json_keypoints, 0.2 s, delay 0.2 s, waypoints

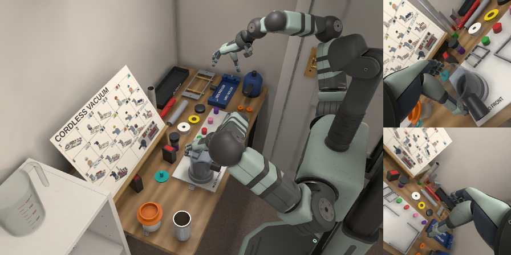R 488 -255 361, 0 0 -100, 100 0 0, 81, tips 13 -10 103, 18 89 104, 3 90 105, -11 90 102. L 470 11 128, -3 -1 -100, -100 4 3, 81, tips 12 18 100, 18 -100 97, 3 -97 102, -10 -96 99. Base. Camera 174 751 1092, 29 -64 -71, -91 -41 0
{"right": {"points": [487.9, -255.3, 480.7, 437.4, -255.2, 360.8, 538.0, -255.2, 360.6], "thumb": [12.5, -10.3, 103.3], "index": [17.8, 89.0, 104.3], "middle": [3.3, 89.6, 105.3], "ring": [-10.6, 89.9, 102.2]}, "left": {"points": [473.8, 11.4, 248.4, 420.1, 12.4, 129.9, 520.6, 8.7, 127.0], "thumb": [12.4, 18.0, 99.6], "index": [18.0, -100.2, 97.2], "middle": [3.5, -96.6, 101.6], "ring": [-10.4, -96.0, 98.7]}, "base": [0.0, 0.0, 0.000]}

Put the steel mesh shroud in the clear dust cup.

{"right": {"points": [487.3, -254.9, 481.0, 436.9, -254.9, 361.0, 537.5, -254.9, 361.0]}, "left": {"points": [473.9, 10.7, 274.2, 420.2, 11.9, 155.7, 520.7, 8.1, 152.8], "thumb": [12.7, 18.5, 99.4], "index": [18.0, -96.9, 99.6], "middle": [3.6, -96.9, 101.6], "ring": [-11.0, -95.5, 99.2]}}
